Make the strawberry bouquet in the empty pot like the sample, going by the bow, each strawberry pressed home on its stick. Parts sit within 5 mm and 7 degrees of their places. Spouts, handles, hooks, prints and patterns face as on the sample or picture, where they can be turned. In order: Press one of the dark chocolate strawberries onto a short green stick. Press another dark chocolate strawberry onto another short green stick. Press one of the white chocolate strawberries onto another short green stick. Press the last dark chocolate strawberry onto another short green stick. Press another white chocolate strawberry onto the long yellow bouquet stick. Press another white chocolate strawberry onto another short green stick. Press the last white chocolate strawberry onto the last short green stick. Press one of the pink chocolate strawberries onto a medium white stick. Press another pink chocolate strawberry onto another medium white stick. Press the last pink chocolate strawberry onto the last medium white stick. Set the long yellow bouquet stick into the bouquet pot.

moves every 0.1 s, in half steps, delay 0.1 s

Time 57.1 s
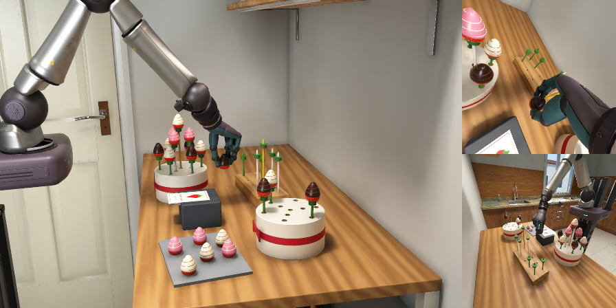C515 R490599593499600500569501573028t515525624i524567625m507569625r490543556l478542551e420481556

R584498624501504498500t501516496i499493498
R586498621501504498500
R587498619499504497500
R584496610499504497500m499492497e523574608
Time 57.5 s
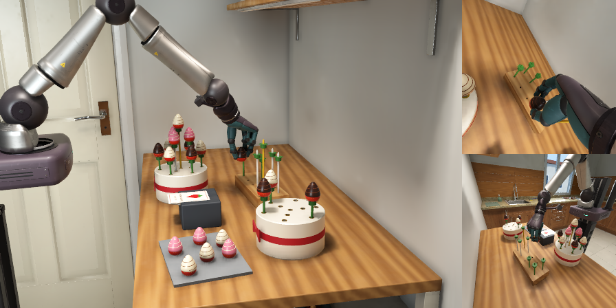C515 R505599615499600500570500571027t515526624i524567625m507568625r490543556l478542551e425488572

R574496599499504497500
R558496579501504498500
R544498557
R526498534
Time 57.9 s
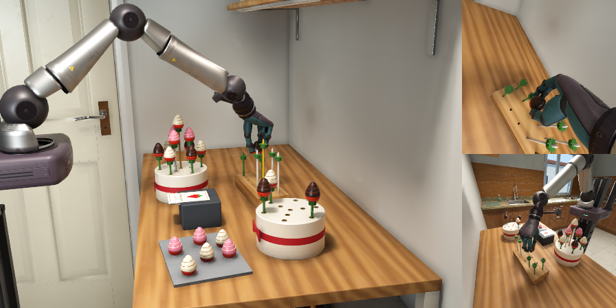C515 R516599629500600500572500570027t515526624i524567625m506568625r490543556l478542551e428499588

hold
hold
hold
hold
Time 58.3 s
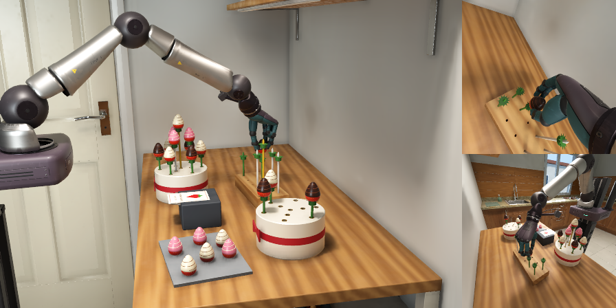C515 R521599635500600500572500569027t515526624i524567625m506568625r490543556l478542551e430503591

hold
hold
R499498494
hold
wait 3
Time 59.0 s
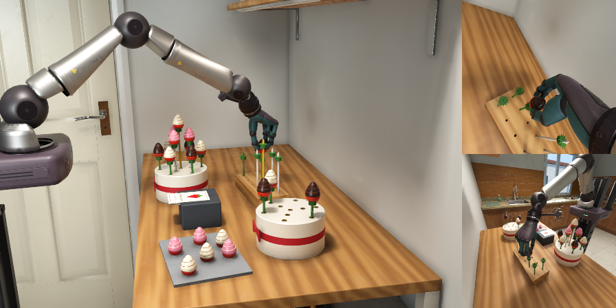C515 R521599635500600500572500569027t515526624i524567625m506568625r490543556l478542551e430503591

R498504496
R498510496
R498522496
R498530499
R498534499
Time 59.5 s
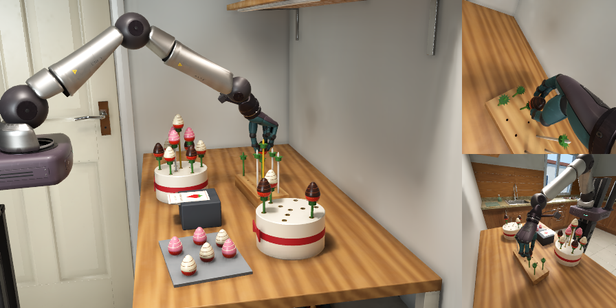C515 R521601635500600500572500569027t515526624i524567625m506568625r490543556l478542551e430504590

R499532497
R499522497
hold
hold
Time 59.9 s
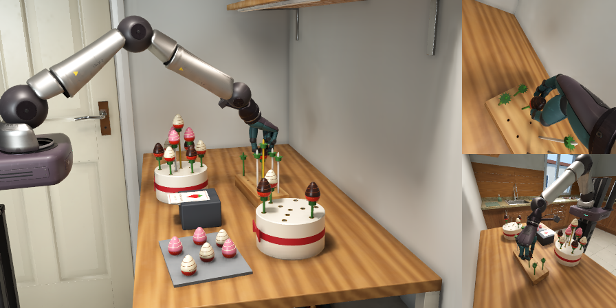C515 R521604635501600500572499569027t515526624i524567625m506568625r490543556l478542551e432506590

R497512498499500502500
hold
hold
hold
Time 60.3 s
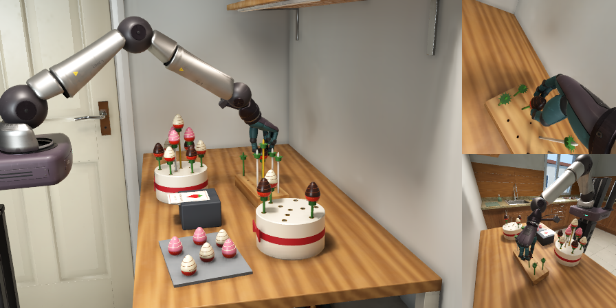C515 R521604635501600500572499569027t515526624i524567625m506568624r490543556l478542551e432506590

R496486495
R496458495
R496418495
R502382494
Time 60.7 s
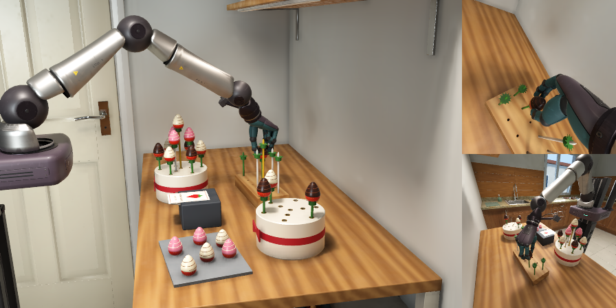C515 R521602635500600500572500569027t515526624i524567625m506568625r490543556l478542551e431505591

R519374474
R545388450
R569416423e525510469
R586440406
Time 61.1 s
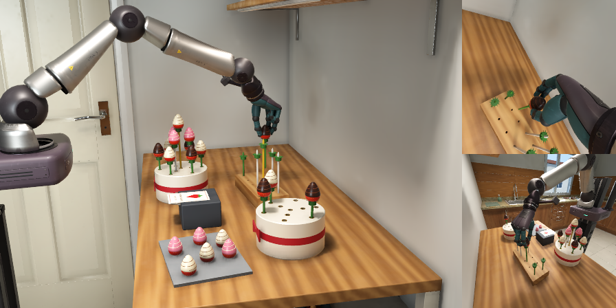C515 R525584631500600500572500569027t515526624i524567625m506568625r490543556l478542551e428499589

R589462393
R589474386
R583482377
R574486372
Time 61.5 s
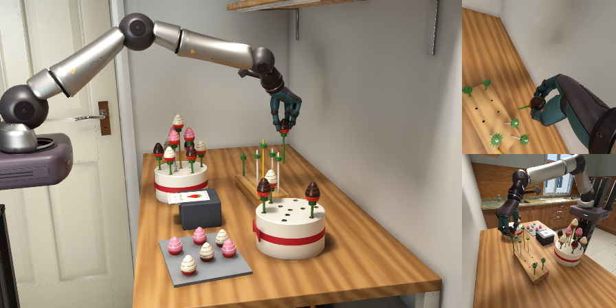C515 R538578616500600500572500569027t515526624i524567625m506568625r490543556l478542551e435504582

R558492364
R544494359
R525496356501500498500
R510498353
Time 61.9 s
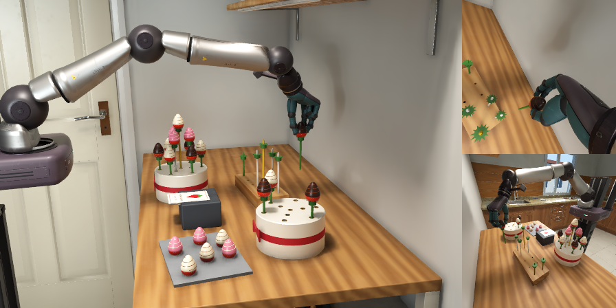C515 R548577595500600500572500569027t515526624i524567625m506568625r490543556l478542551e442512570

R491500353e501486433
R477500353e493474438
R463502356
R455504361
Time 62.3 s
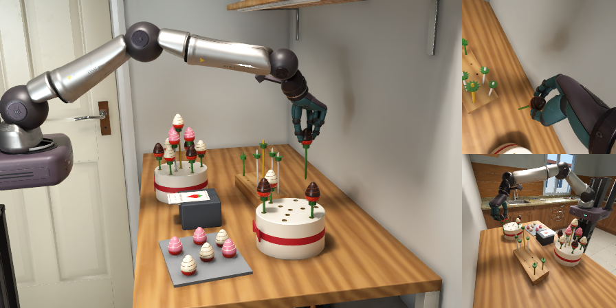C515 R547577572501600500572499569027t515526624i524567625m506568625r490543556l478542551e443510559

R451506370t502517496
R451508384
R459510409
R469512434
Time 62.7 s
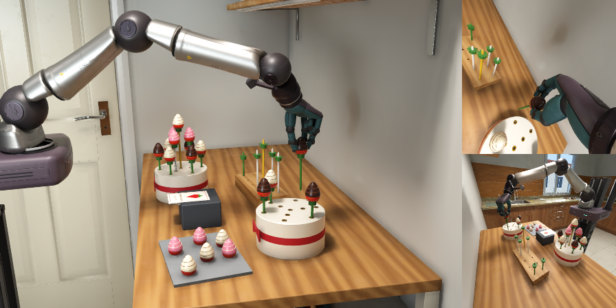C515 R540578553501600500572499569027t515526624i524567625m506568625r490543556l478542551e439504550

R480510461
hold
hold
hold
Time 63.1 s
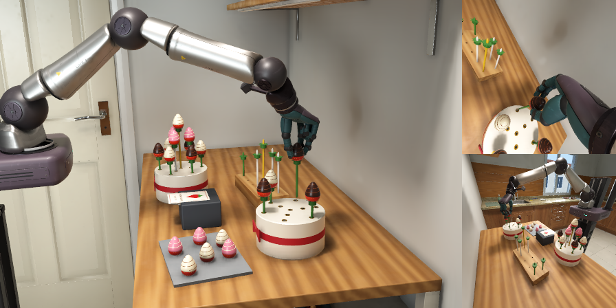C515 R537580546501600500572499569027t515526624i524567625m506568625r490543556l478542551e438502546

hold
hold
hold
R496498502
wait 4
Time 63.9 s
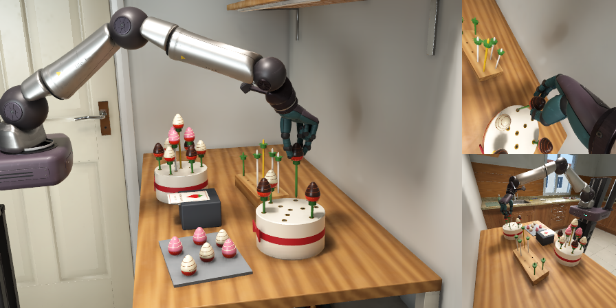C515 R537580546500600500572499569027t515526624i524567625m506568625r490543556l478542551e438501546

R497500501
R495504497
R493508496
R493510496
R497512498
R497514501
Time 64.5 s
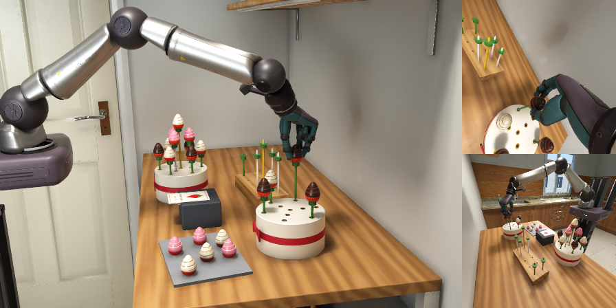C515 R537581546500600500572500569027t515526624i524567625m506568625r490543556l478542551e438501545

R497514501
R497512501
hold
hold
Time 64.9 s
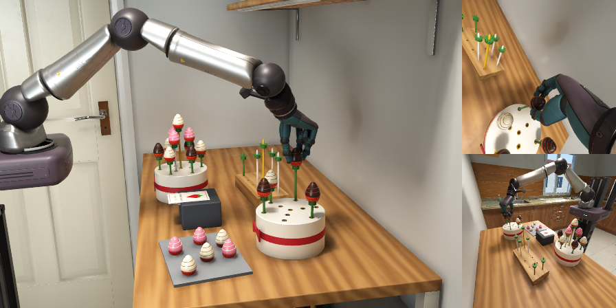C515 R537583546500600500572500569027t515526624i524567625m506568625r490543556l478542551e438502545

hold
hold
R497520501
R499542502
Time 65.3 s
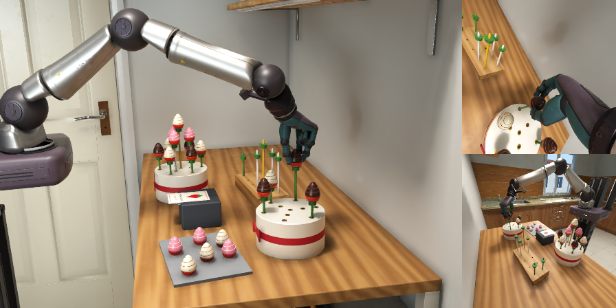C515 R537584546500600500572499569027t515526624i524567625m506568625r490543556l478542551e438502545

R499558502t502517495i498493499m501493498
R499562502
R499550502
R497540501t501512497i499494499m500494499
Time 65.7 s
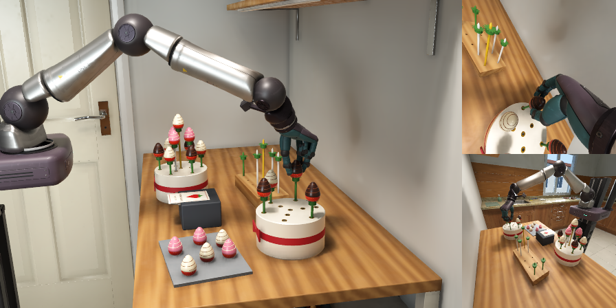C515 R537592546500600500572500569027t515526624i523567625m507569625r490543556l478542551e440505544

R499524502t500504499i500498499m500498499
R497514501t500499500i500501500m500501500
Rt500497500i500503500m500503500
R498502499t500495500i500505500m500505500
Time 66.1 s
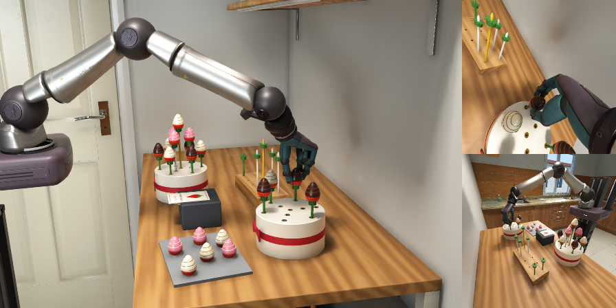C515 R537597546500600500572499569030t515525624i524569625m507570625r490543556l478542551e441508544

R498502499t500491500i500509500m499508500r500498504l500498504
Rt500493500i500506500m499505500r500499504l500499503
Rt500496500r500498507l501498506
hold
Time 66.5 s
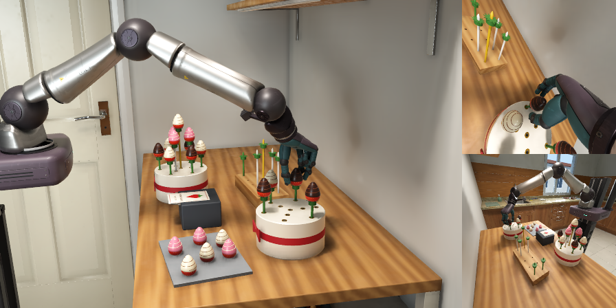C515 R537597546500600500572499569045t515517624i524577625m506578625r490542559l478541554e441508544

R497494501m500499500r500500503l500500503
R496474499r500500502l500500502
R489448498r500500502l500500502e488474511
R473420490
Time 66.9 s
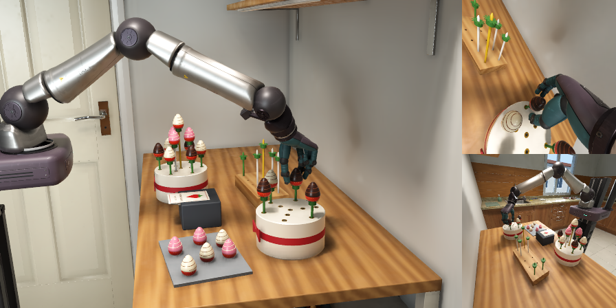C515 R537596546500600500572499569046t515516624i523577625m506577625r490541564l478540558e441508544

R452404483r500500502
R423418468
R396446458
R380486453
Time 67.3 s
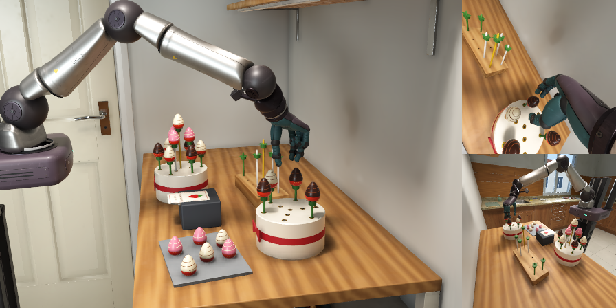C515 R531584544501600500572499569045t515516624i523577625m506577625r490541566l478540559e435498545

R374516451
R376540452e447452475
R380556453
R386572454
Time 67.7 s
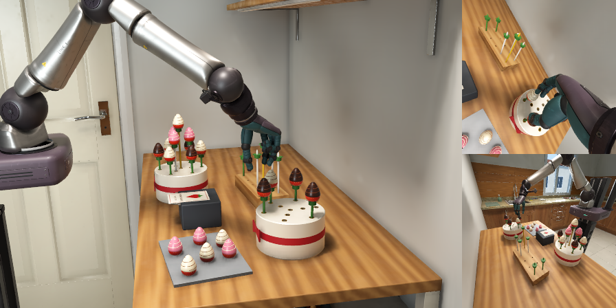C515 R511585536501600500572499569045t515516624i523577625m506577625r490541566l478540559e425486541

R396586458
R409600464
R423610471
R444614480
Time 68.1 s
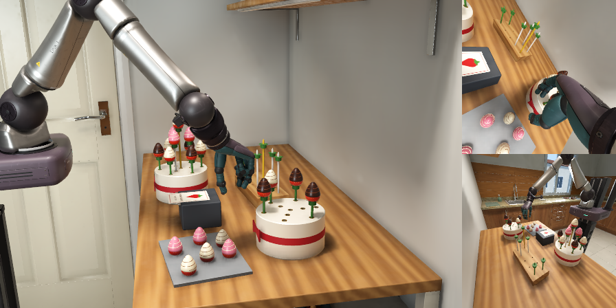C515 R495599530501600500572499569045t515516624i523577625m506577625r490541566l478540559e421484535

R461608486499500502500e534550460
R477590492e532548469
R486568496e529540478
R492542497
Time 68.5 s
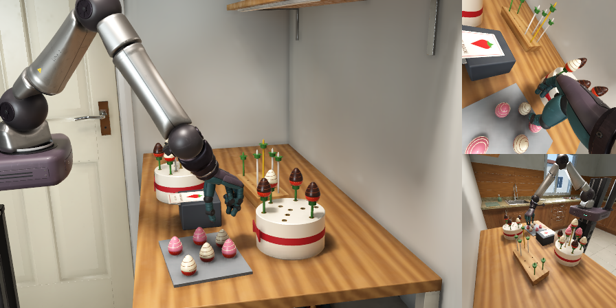C515 R489615527500600500572500569045t515516624i523577625m506577625r490541566l478540559e425491528

hold
hold
hold
hold
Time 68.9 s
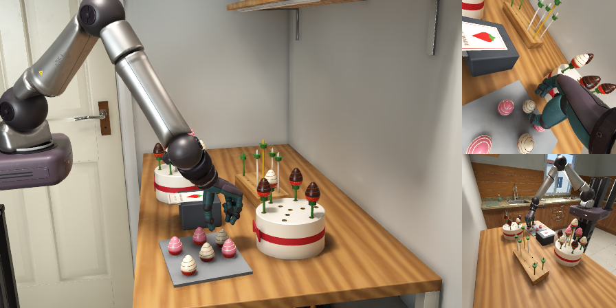C515 R489619527500600500572500569045t515516624i523577625m506577625r490541566l478540559e427494526

hold
R499528502
R499554502
R499566502
R500556500t500506500i500494500m500494500
